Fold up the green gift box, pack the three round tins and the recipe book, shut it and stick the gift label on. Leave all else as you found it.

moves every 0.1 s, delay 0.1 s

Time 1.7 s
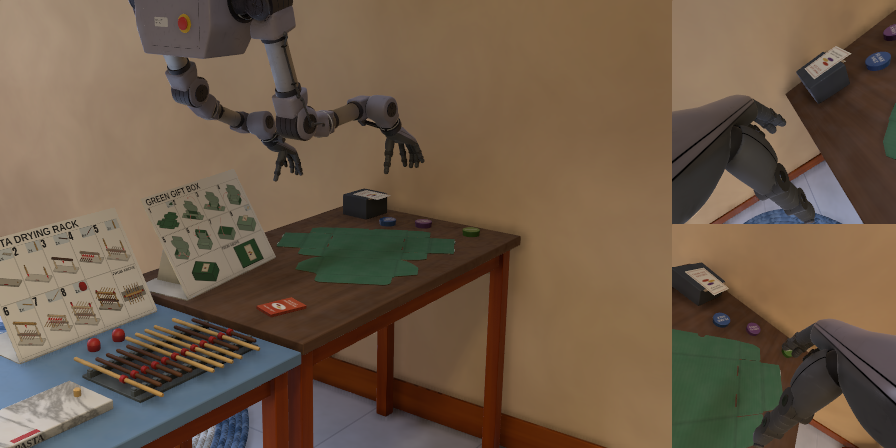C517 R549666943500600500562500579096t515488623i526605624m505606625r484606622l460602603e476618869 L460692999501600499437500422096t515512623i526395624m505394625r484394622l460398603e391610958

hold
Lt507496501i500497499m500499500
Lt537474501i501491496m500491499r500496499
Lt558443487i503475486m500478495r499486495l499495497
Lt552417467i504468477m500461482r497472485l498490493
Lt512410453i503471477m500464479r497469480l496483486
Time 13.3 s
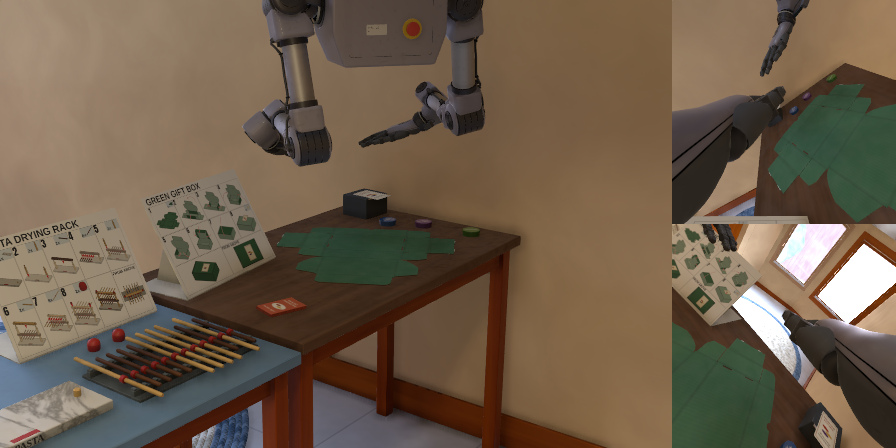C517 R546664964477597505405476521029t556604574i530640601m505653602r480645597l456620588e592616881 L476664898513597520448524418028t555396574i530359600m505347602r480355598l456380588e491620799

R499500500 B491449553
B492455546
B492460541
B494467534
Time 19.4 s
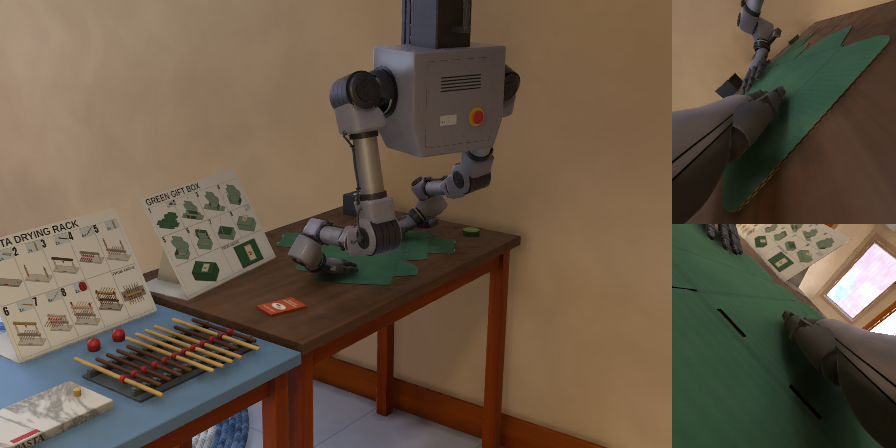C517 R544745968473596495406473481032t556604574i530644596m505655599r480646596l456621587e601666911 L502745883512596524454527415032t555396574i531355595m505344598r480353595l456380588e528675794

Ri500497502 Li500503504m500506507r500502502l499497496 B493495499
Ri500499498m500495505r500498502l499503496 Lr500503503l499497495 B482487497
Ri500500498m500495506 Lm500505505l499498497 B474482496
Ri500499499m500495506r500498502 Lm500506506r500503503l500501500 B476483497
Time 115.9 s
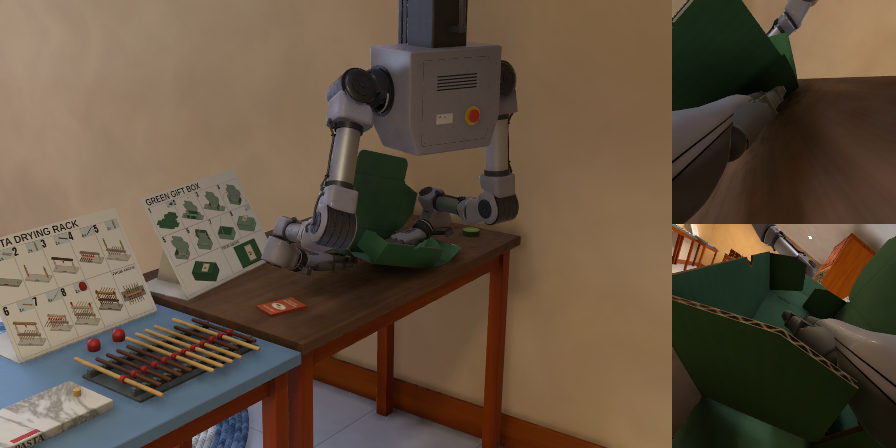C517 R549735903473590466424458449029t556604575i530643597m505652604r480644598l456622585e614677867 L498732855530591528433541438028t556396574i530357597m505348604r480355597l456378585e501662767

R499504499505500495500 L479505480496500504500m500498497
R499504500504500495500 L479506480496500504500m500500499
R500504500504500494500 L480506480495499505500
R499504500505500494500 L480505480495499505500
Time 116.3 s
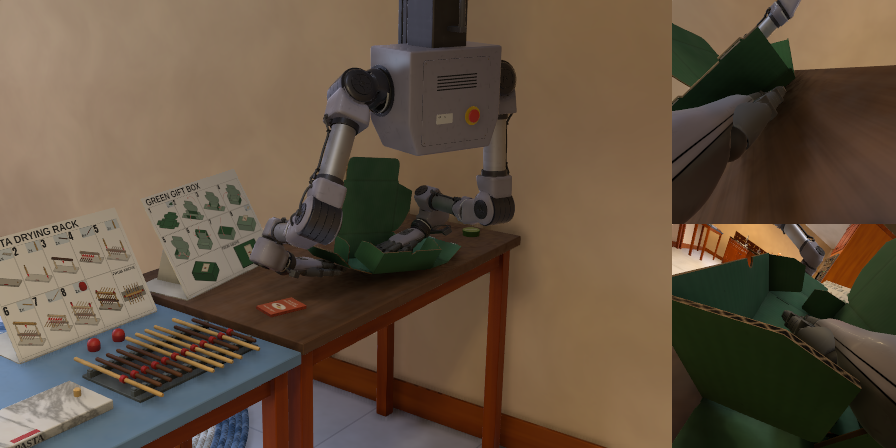C517 R550737903480594472421468447030t556604575i530643597m505653602r480645597l456622585e610677863 L489734847525594523431534436027t556396574i530357597m505350607r480355597l456378585e492657762

R499503499505500495500 L481504480495498506500m500496495
R500503499504499495500 L481504479495498506500m500495494
R501503500503499495500 L481504479495497505500
R500503500503500496500 L481504478496496504500
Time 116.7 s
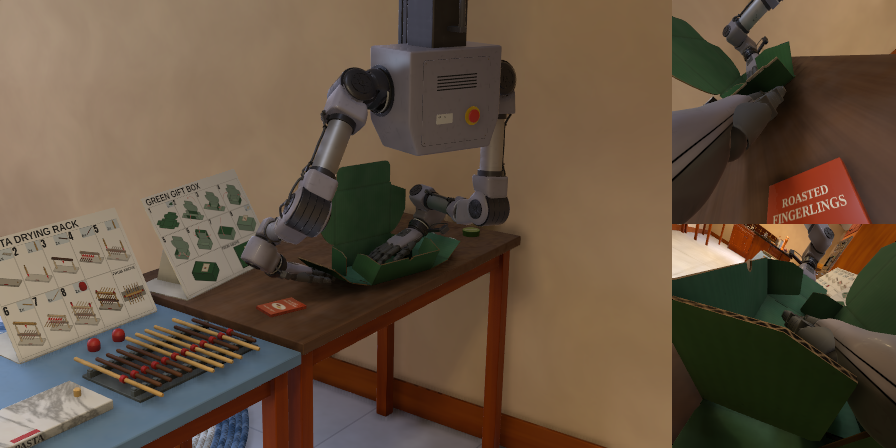C517 R550738903488597479420478445030t556604575i530643597m505653602r480645597l456622585e606676860 L481736838517597516431523432027t556396574i530357597m505350607r480355597l456378585e486651758

R499502500503500497500 L482504478496496504500
R500502500503500497500 L482504477497495503500
R500502500503500497500 L481502476498494502500
R500502500502500497500 L480499475499494501500
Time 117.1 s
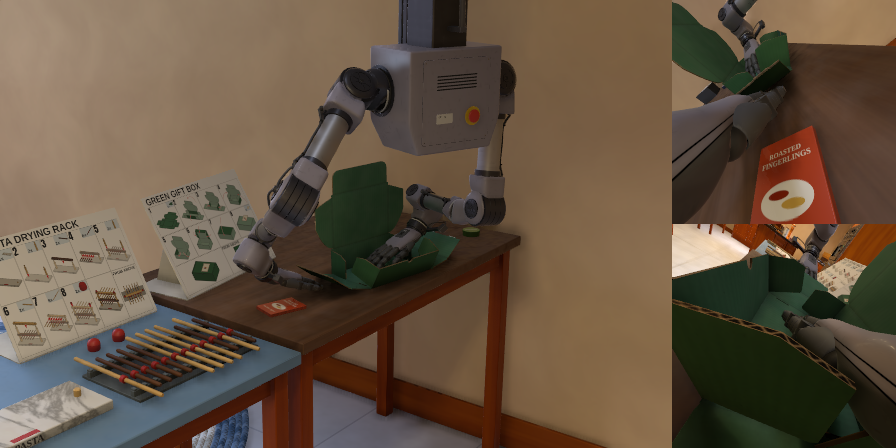C517 R550739903492598483419484444030t556604575i530643597m505653602r480645597l456622585e603676857 L473738829511599512435517426027t556396574i530357597m505350606r480355597l456378585e479643754

R500502499501500498500 L482496476500495501500
R500501500501500499500 L487492480500496500500
L496481486502497498500
L504474491503499498500
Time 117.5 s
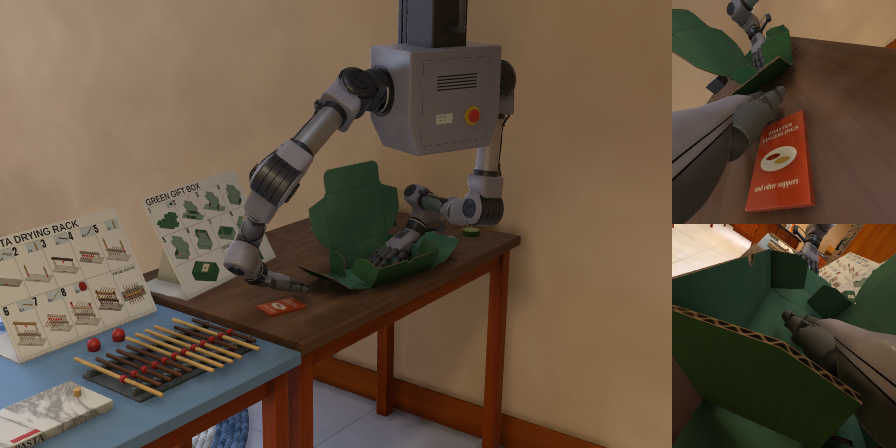C517 R550740903494599486418487444030t556604575i530643597m505654602r480645597l456622585e602676856 L467735820510599513440516422027t556396574i530357597m505350606r480355597l456378585e469631751

L504480495
hold
L501500500500500499500
hold
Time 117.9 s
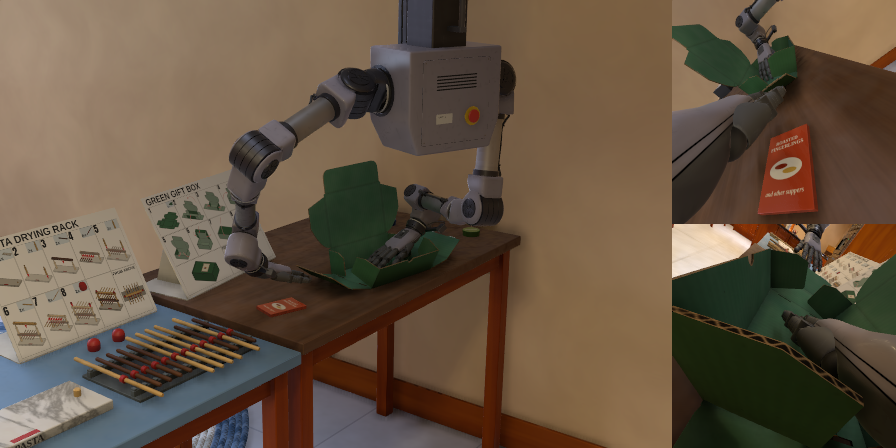C517 R550740903494599486418487444030t556604575i530643597m505654601r480645597l456622585e602676856 L468728818511598515441519422027t556396574i530357597m505350606r480355597l456378585e458617753

L500500500
Rm500499501
hold
L501500500
hold
Rm500499501
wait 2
L511483513502500495500
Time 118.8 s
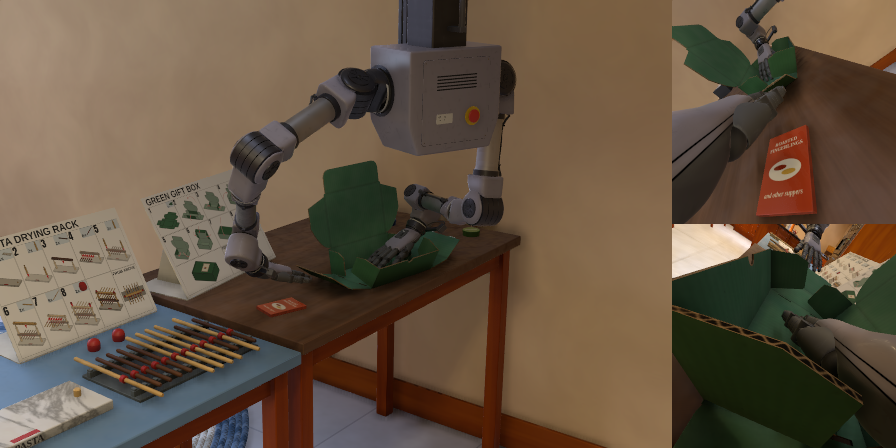C517 R550740903494599486418487444030t556604575i530643597m505654602r480645597l456622585e602676856 L468729818511598515441519422027t556396574i530357597m505350606r480355597l456378585e458618753

L521469526503500490500
L528474533502500488500
L532488534501500488500
Rm500499501 L537496536501500487500
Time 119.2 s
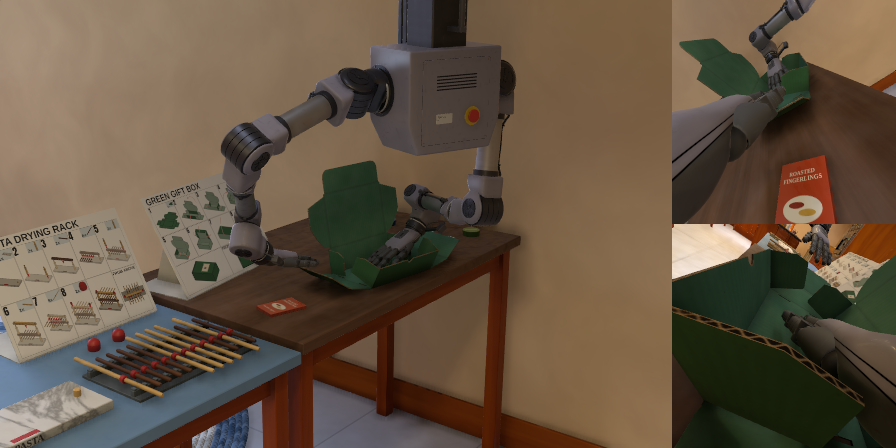C517 R549740903494599486418487444030t556604575i530643597m505653602r480645597l456622585e602675856 L475720827522596517443527422027t556396574i530357597m505350606r480355597l456378585e454615755

L537499537500500487500
L538500538499500487500
L538500537499500488500
L538500537498500489500
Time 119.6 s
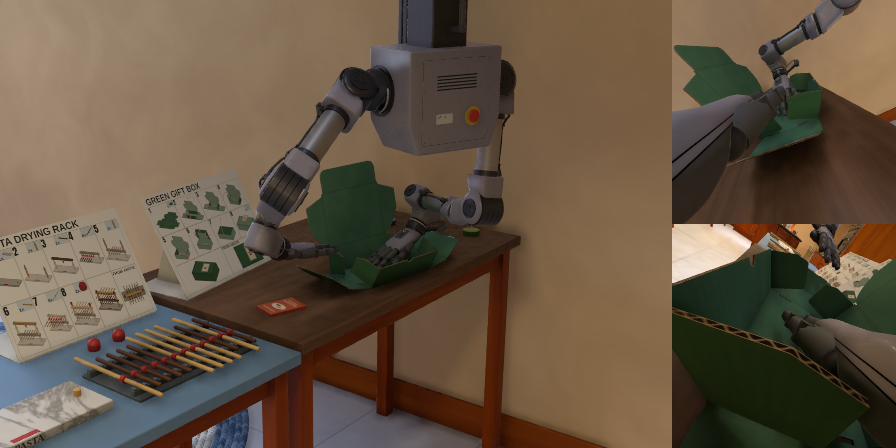C517 R550740903494599486418487444030t556604575i530643597m505653602r480645597l456622585e602676856 L491719842539590517449537422027t556396574i530357597m505350606r480355597l456378585e477639752

L535500534497500490500
Rm500499502 L534501533496499491500
L532503531495499492500
L527506526495500494500
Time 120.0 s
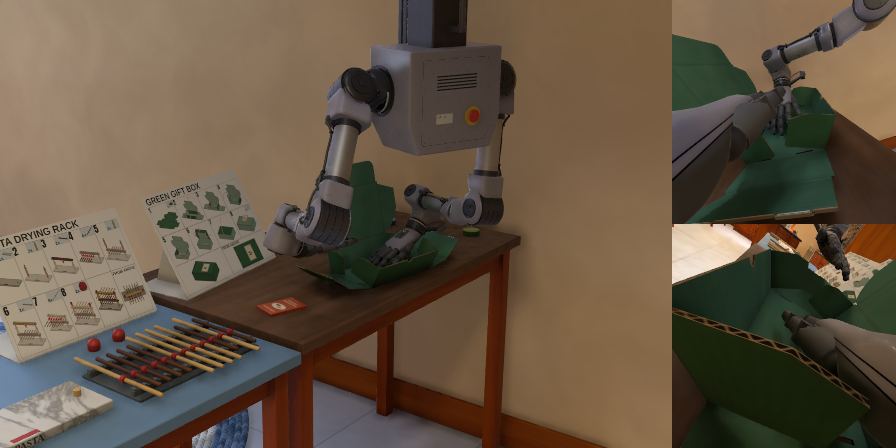C517 R550740903494599486418487444030t556604575i530643597m505653602r480645597l456622585e602676856 L507719856552584514455541421027t556396574i530357597m505350606r480355597l456378585e500660764

Rm500500501 L520509519496500496500
R499501500m500500499 L513514510
Rm500499501 L508518503
L506517500
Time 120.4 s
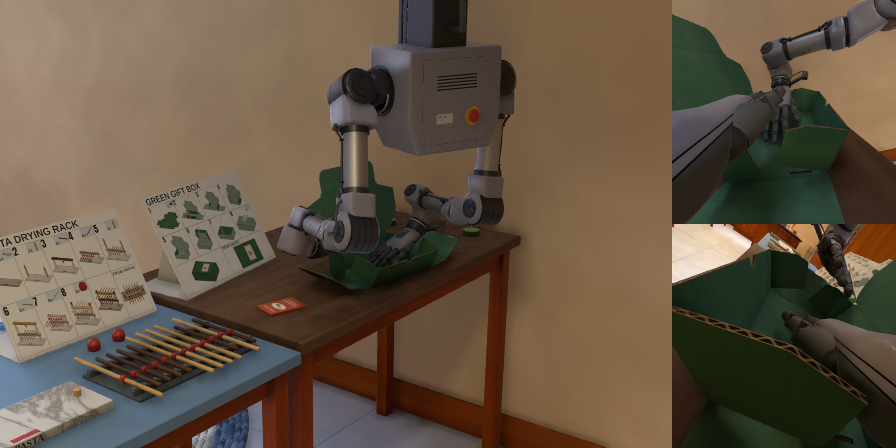C517 R550740903494599486418487444030t556604575i530643597m505654602r480645597l456622585e602676856 L516722865557581510458539418027t556396574i530357597m505350606r480355597l456378585e515669776

L506513499l500501501
Rm500500499 L505509498l500501501
hold
Rm500500499 Ll501502503
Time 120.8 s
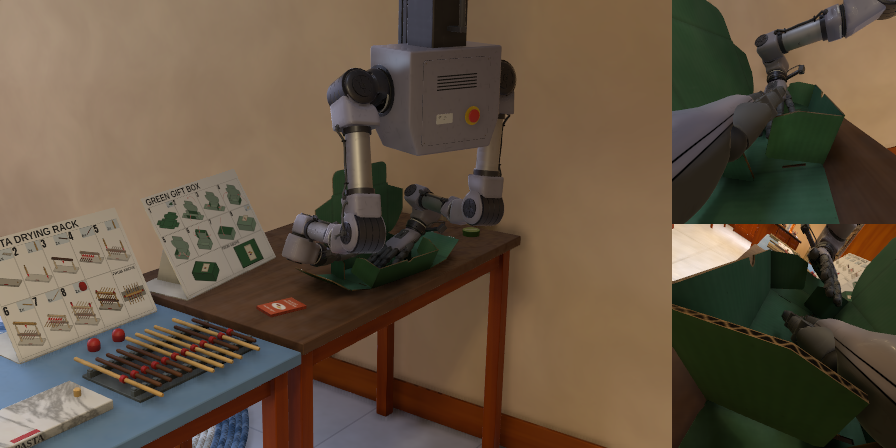C517 R550740903494599485418486444030t556604575i530643597m505653603r480645597l456622585e602676856 L518727865556582511457540419027t556396574i530357597m505350606r480355597l456378584e519669778

Rm500500498
R500499500m500501498 Ll501503504
R501489501m500501497 Ll500501502
R503478504m500501497 Ll500501502
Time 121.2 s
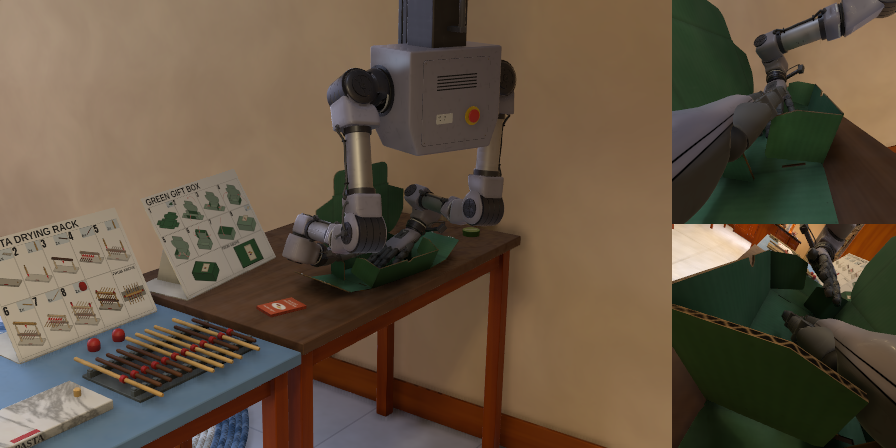C517 R550740903493599485418486444030t556604575i530643597m505652604r480645597l456622585e602676856 L518727865556582511457540419027t556396574i530357597m505350606r480355597l456378585e519669778

R509469511499498502500m500503495
R515467516498496505500m500503496 Ll500501502
R520472515499495509500
R522479509500494511500
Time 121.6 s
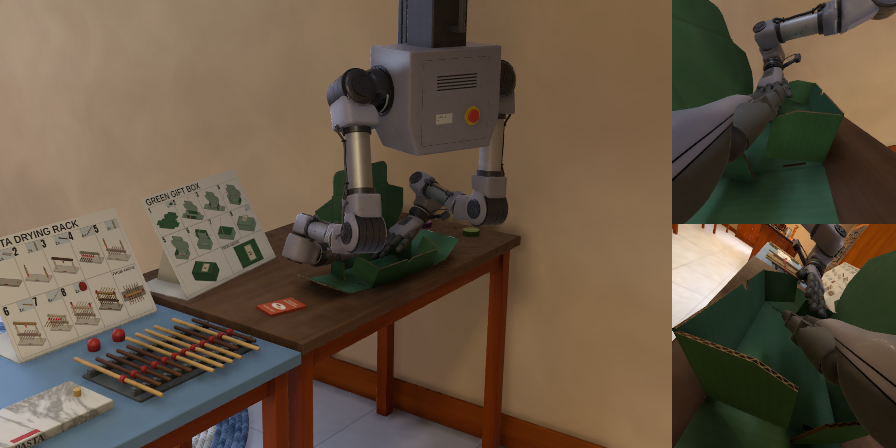C517 R553729907491598484420483442029t556604575i530643597m505652604r480645597l456622585e607676859 L518727865556582511457540419027t556396574i530357597m505350606r480355597l456377585e519669778

R523489498503495512500 Ll501504504
R523497491505497512500 Ll501504505
R518510489504498508500 Ll500501501
R509519493
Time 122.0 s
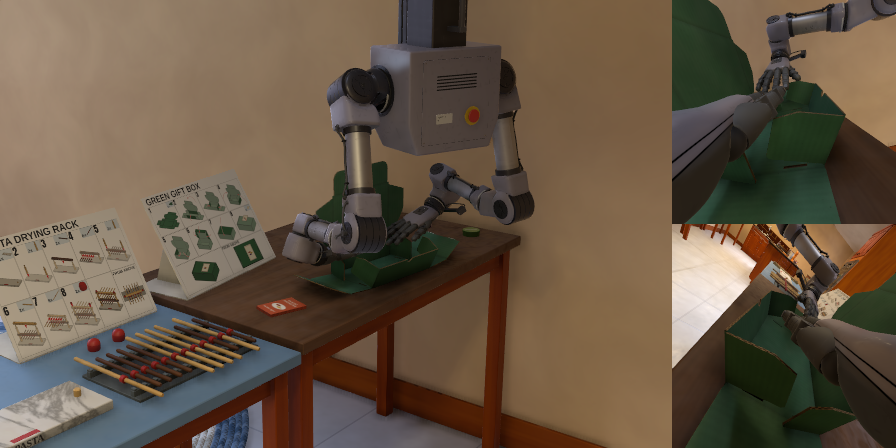C517 R561723908477596487428474436029t556604575i530643597m505651605r480645598l456622585e626675862 L518727865555582512457541420027t556396574i530357597m505350606r480355597l456379587e519669778

R496516502
R490508509499500500500 Ll500499498
R487505513498501499500
R486505513498501498500 Ll500499498
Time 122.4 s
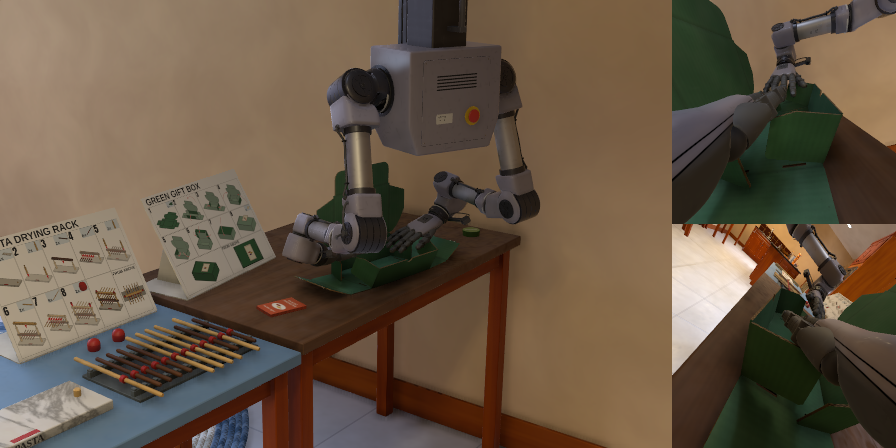C517 R562728908474596488429472435029t556604575i530643597m505651605r480645598l456622585e627675863 L518727865555582511457540419027t556396574i530357597m505350606r480355597l456379587e519669778

R485506511497501497500 Ll500499497
R488507509497501497500 Ll500499497
R493505505498501498500 Ll500499497
R498502502499500499500 Ll500499496
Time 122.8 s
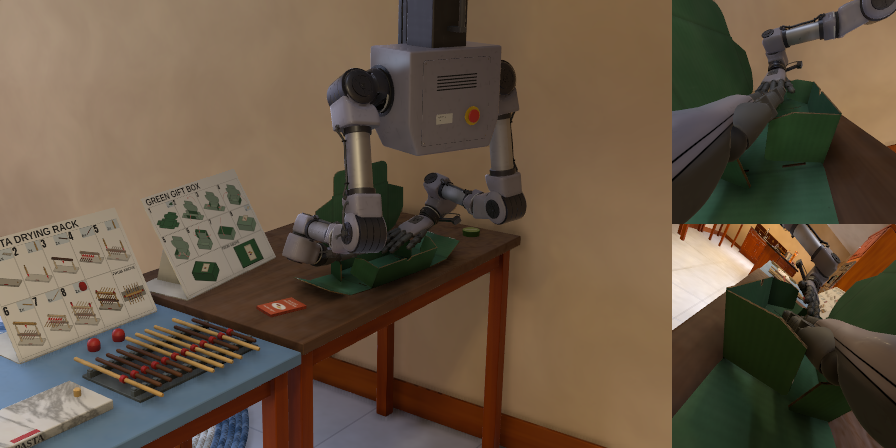C517 R556731912477596484427472437029t556604575i530643597m505651605r480645598l456622585e618677868 L518727865556582511457540419027t556396574i530357597m505350606r480355597l456379587e519669778

Ll500498495
hold
Ll500499497
hold
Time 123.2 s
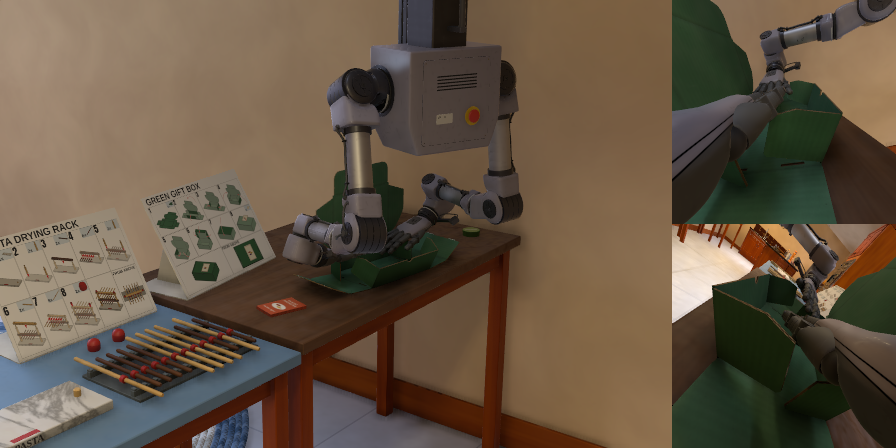C517 R556731913478596483427472437029t556604575i530643597m505651605r480645598l456622585e617677869 L518728864556582511457540419027t556396574i530357597m505350606r480355597l456377583e519669778

hold
hold
Ll500500501
R500494500499500502500 L501501502l500500502
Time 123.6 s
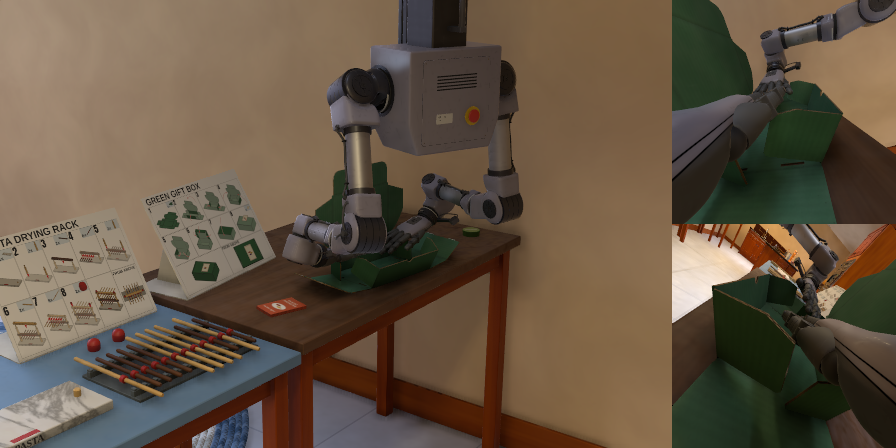C517 R556731913478596483427472437029t556604575i530643597m505651605r480645598l456622585e617677869 L518728864556582510457540419028t556396574i530357597m505350606r480355597l455377581e519669778

R500483499497500505500 L504502505
R506478494496500508500 L506502506
R516483483496500509500 Ll500501502
R523494475496500508500 L502502500
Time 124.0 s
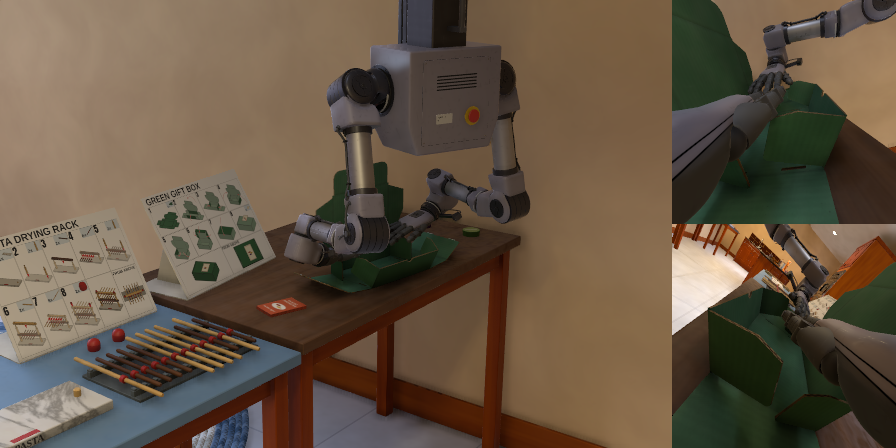C517 R557725911470593480430464439029t556604575i530643597m505651605r480645598l456622585e622676869 L520728866556582511457540419028t556396574i530357597m505350606r480355597l455376582e521670780

R523505474497500505500 Ll500501502
R517511481
R506515493 Ll501502503
R496514503500500499500 Ll501503504
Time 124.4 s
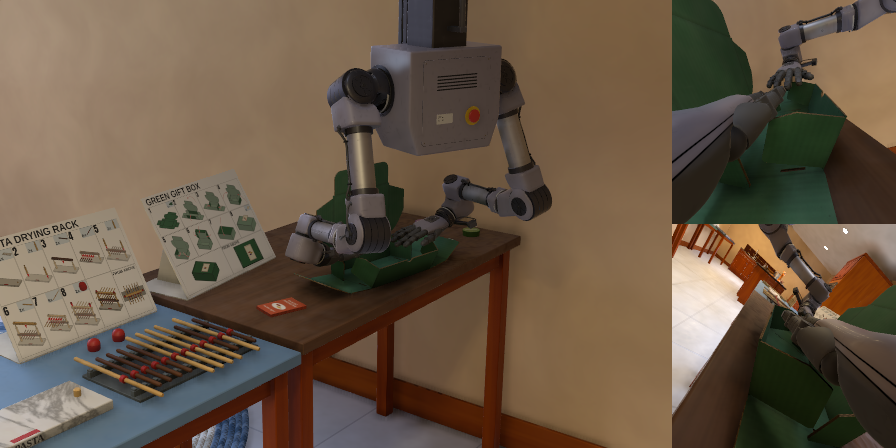C517 R565727902465591477432459440029t556604575i530643597m505651605r480645598l456622585e635672864 L520728866556582511457540419028t556396574i530357597m505350606r480355597l455377583e521670780

R490509512502500496500
R488505515503500493500
R488506514504500492500
R489506511502501491500
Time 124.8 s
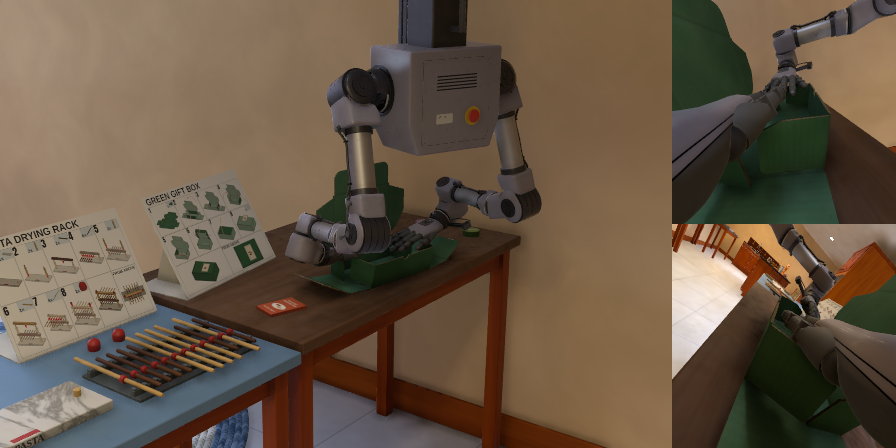C517 R561730906471593479429464439029t556604575i530643597m505651605r480645598l456622585e629674866 L520728866556582511457540419028t556396574i530357597m505350606r480355597l456379586e522670781

R491507507498501490500t499501500
R493506504496501491500
R496504502497501495500
Rt500500499
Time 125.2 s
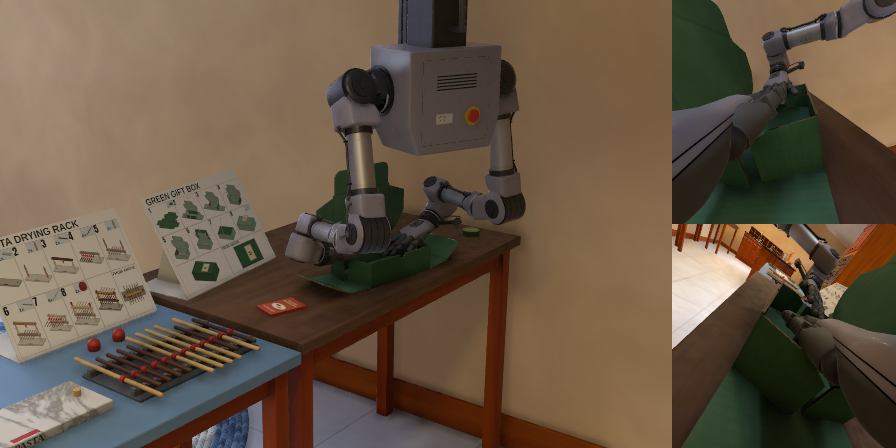C517 R558733909482596478425472441029t556604574i530643597m505651605r480645598l456622585e619677867 L520728866556582511457540419028t556396574i530357597m505350606r480355597l456379586e522670781

Ll501500500
Rt499500500
hold
Rt500500501
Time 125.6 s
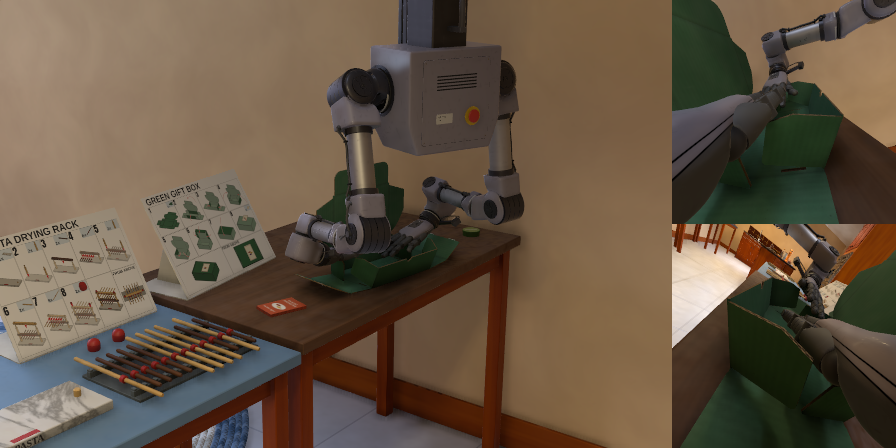C517 R558733909483596477424472441029t556604574i530643597m505651605r480645598l456622585e618677868 L520728866556582511457540419028t556396574i530357597m505350606r480355597l456379586e522670781

Rt499501500 Ll500499500
Rt501500500
Ri499494506m500501499r501491509
Ri499496505m500493507r501490510 Ll500500499
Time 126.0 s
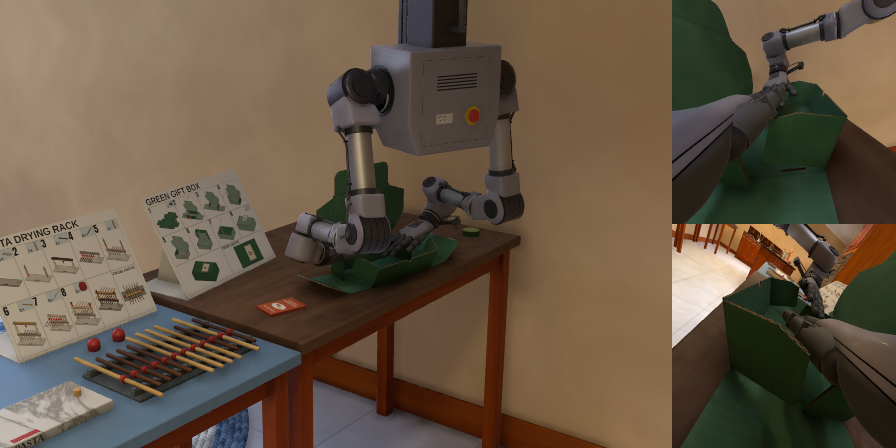C517 R558733909483596477424472441029t556604574i530643597m505651605r480645598l456622585e618677867 L520728866556582511457540419028t556396574i530357597m505350606r480355597l455377584e522670781

Ri499496505m500489511r501489510 Ll501500500
Ri499489509m500489511r501488509
Ri499489509m500490508r501488508 Ll501501502
Ri499489509m500492506r501488508 Ll501502503
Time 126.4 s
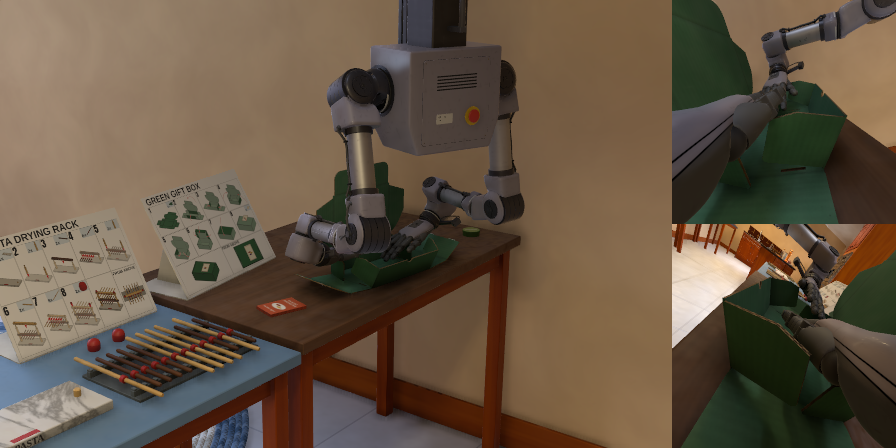C517 R558733909483596477424472441018t556604574i529634607m505640616r482630611l456622585e618677867 L520728866556582511457540419028t556396574i530357597m505350606r480355597l455376583e522670780

Ri499491506m500492505r501487507 Ll501502502
Ri499490506r501487506 Ll500501500
Ri499489506m500496502r501489505 Ll500501500
Ri499492505m500495502r501491503 Ll500501501
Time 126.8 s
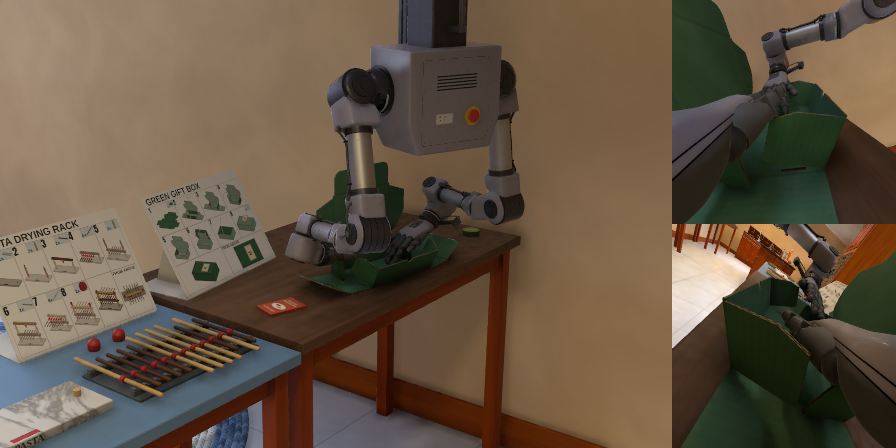C517 R558733909483596477424472441007t556604574i528621615m505630622r483614620l456622585e618677867 L520728866556582511457540419028t556396574i530357597m505350606r480355597l456378585e522670780

Ri499493504m500494503r501493502 Ll501502502
Ri499492504m500495502
Ri499491504m500495502r500496500 Ll501502502
Ri499491504m500496501r500497500
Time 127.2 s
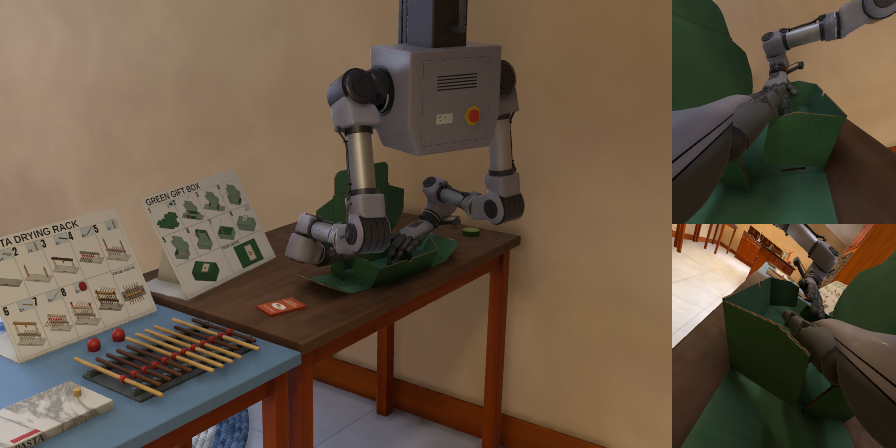C517 R558733909483596477424472441000t556604574i527611621m505624625r484606622l456622585e618677867 L520728866556582511457540419028t556396574i530357597m505350606r480355597l456379586e522670780

Ri499491503m500496501r500497500 Ll500500501
Ri499492503m500496501r500496500
Rm500496501 Ll500500502
Rm500496501r500497499 Ll500500501
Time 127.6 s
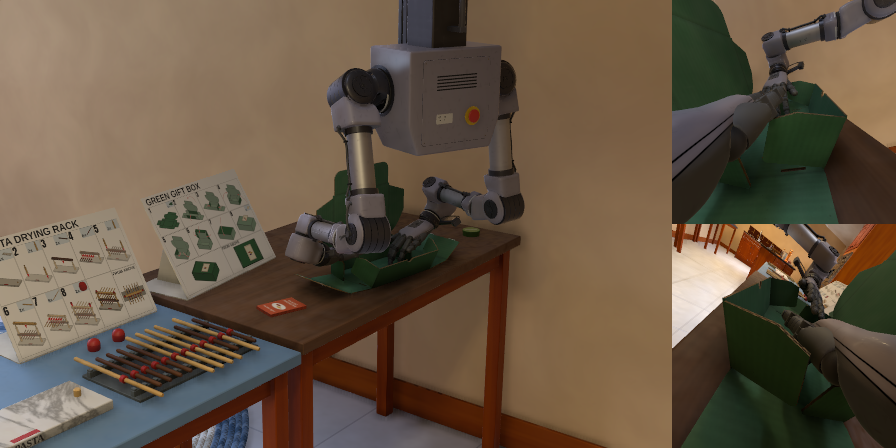C517 R558733909483596477424472441000t556604574i525600625m505619626r484601622l456622585e618677867 L520728866556582511457540419028t556396574i530357597m505350606r480355597l456379586e522670780

R499499499501500498500m500496500 Lm500497496l501500500
R496495496506500493500m500496500r500499500
R493493493509500490500m500496500
R493499493508500490500m500495500 Ll500499499
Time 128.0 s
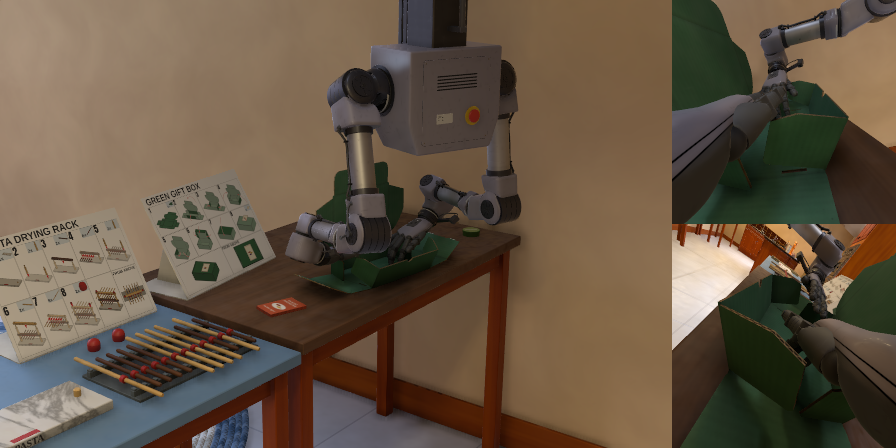C517 R557732909488598482423480440000t557604574i525599626m505614627r485599622l456622585e615677865 L520728867556582511457540419028t556396574i530357597m505350606r480355597l456380588e522670781

R496505496506500492500m500495500
R499505499m500495500 L501503499l500498498
Rm500491501 Ll500499498
R500505499501500498500i500501499m500486502 Ll500499498
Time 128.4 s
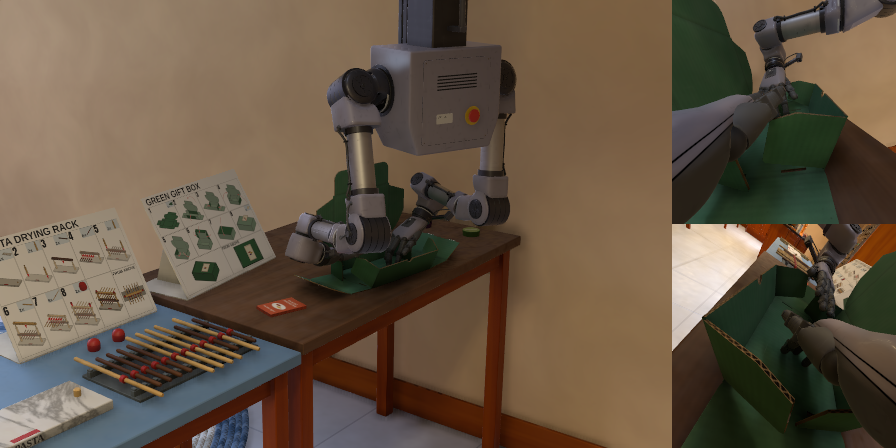C517 R556732907495599489422489439000t557604574i525599626m505612625r485598622l456622585e606676858 L520728867556582511457540419028t556396574i530357597m505350606r480355597l456378586e522670781

Ri500503498
Ri500504498m500486502
Ri500501499m500486502 L501499498
Ri500498501m500486502 L501489496l500499497
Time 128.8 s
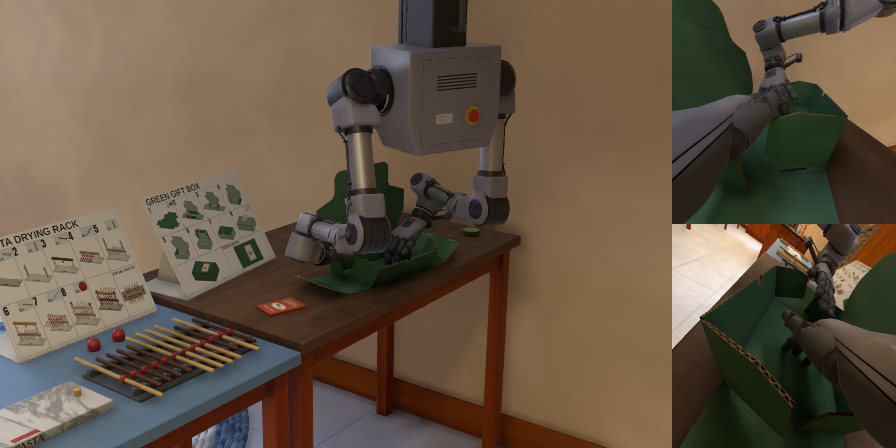C517 R555732907495599488422489438000t557604574i526602624m505610625r485598622l456622585e606676858 L520728867556582511457540419028t556396574i530357597m505350606r480355597l456378586e522670781

L501480494500500499500l500499497
Ri500498501 L500478493504501504500l500498496
L499483491508501509500l500498497
L495489488509500512500
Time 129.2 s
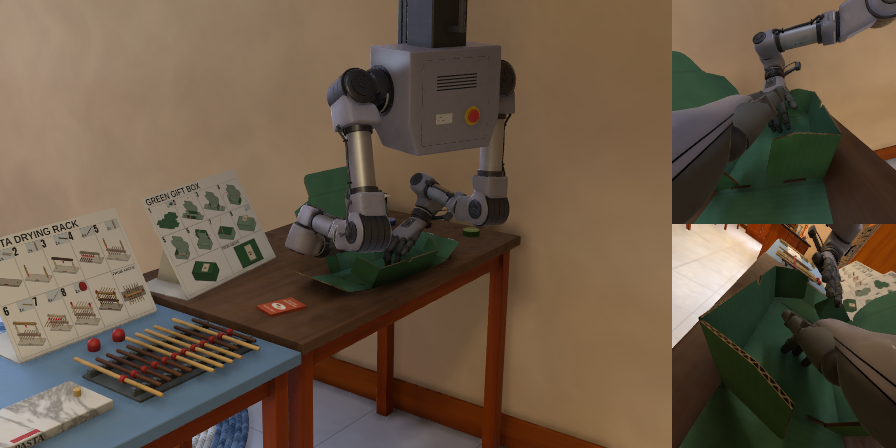C517 R555732907495599488422489438000t557604574i525599625m505609625r485598622l456622585e606676858 L520721864553584513455541421028t556396574i530357597m505350606r480355597l456379587e522668776

L488493484509500513500
L477495481508500513500
L468496477506500513500
L460497472504499513500
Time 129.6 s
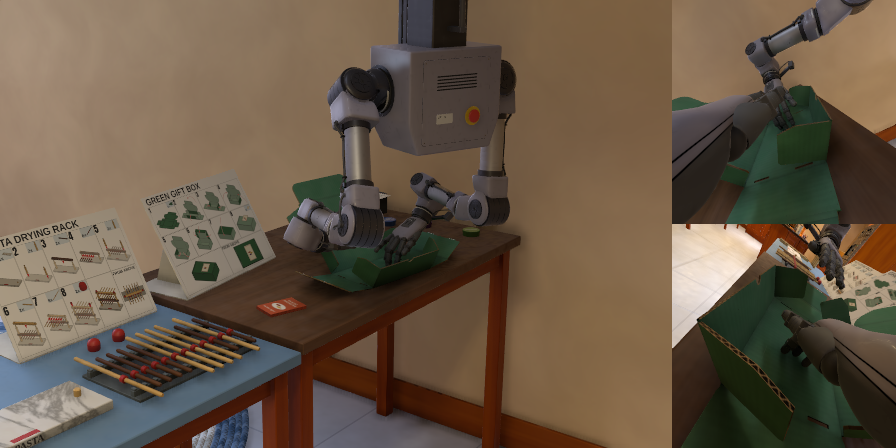C517 R556732907495599488422489439000t557604574i525599625m505608625r485598622l456622585e606676858 L512718858536590523447541425028t556396574i530357597m505350606r480355597l456379587e517661764

L457498470502499512500
L455498468500500510500
L458500468498500508500
L461503466496499507500
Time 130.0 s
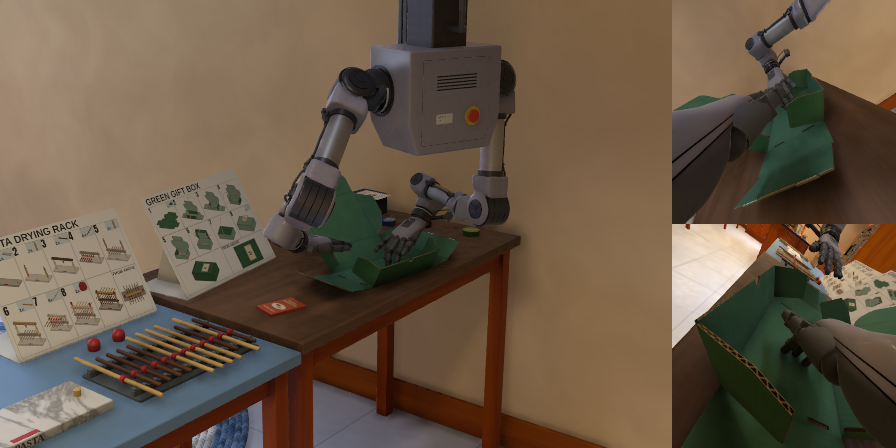C517 R555732907495599488422489439000t557604574i525599625m505607625r485598622l456622585e606676858 L494717845522594525442533426028t556396574i530357597m505350606r480355597l456379587e489643749

L463507464494498506500
L464512462493498506500
L464517462492498506500
L465523464493498505500
